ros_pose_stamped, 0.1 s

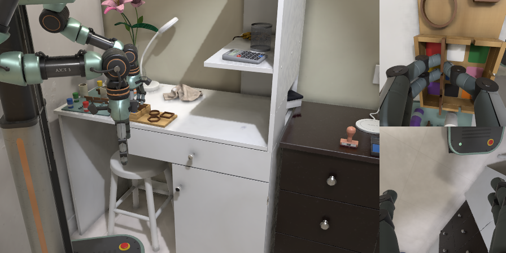R 203 -260 942, 0 0 -100, 0 100 0, 126, tips 0 -75 146, 12 74 147, -12 74 147. L 256 393 800, 8 9 -99, -57 -82 -12, 0, tips 0 7 145, 12 -8 146, -12 -8 146. Base. Camera 245 -1255 1462, 13 89 -43, 99 -15 -2
right_pose: {position: {x: 0.2033, y: -0.2603, z: 0.9419}, orientation: {x: 0.000, y: 1.000, z: 0.000, w: 0.000}}
right_gripper: {position: 0.1261}
right_thumb: {thumb_x: 0.0000, thumb_y: -0.0749, thumb_z: 0.1456}
right_index: {index_x: 0.0115, index_y: 0.0736, index_z: 0.1467}
right_middle: {middle_x: -0.0115, middle_y: 0.0736, middle_z: 0.1467}
left_pose: {position: {x: 0.2556, y: 0.3935, z: 0.8005}, orientation: {x: -0.952, y: 0.299, z: -0.023, w: 0.054}}
left_gripper: {position: 0.0000}
left_thumb: {thumb_x: 0.0000, thumb_y: 0.0070, thumb_z: 0.1447}
left_index: {index_x: 0.0115, index_y: -0.0078, index_z: 0.1456}
left_middle: {middle_x: -0.0115, middle_y: -0.0076, middle_z: 0.1457}
base: {forward: 0.0000, left: 0.0000, turn_left: 0.000}

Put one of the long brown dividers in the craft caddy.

right_pose: {position: {x: 0.2032, y: -0.2602, z: 0.9417}, orientation: {x: 0.000, y: 1.000, z: -0.001, w: 0.000}}
left_pose: {position: {x: 0.2567, y: 0.3933, z: 0.7972}, orientation: {x: -0.952, y: 0.299, z: -0.016, w: 0.057}}
left_thumb: {thumb_x: 0.0000, thumb_y: -0.0172, thumb_z: 0.1305}
left_index: {index_x: 0.0115, index_y: 0.0139, index_z: 0.1338}
left_middle: {middle_x: -0.0115, middle_y: 0.0133, middle_z: 0.1347}
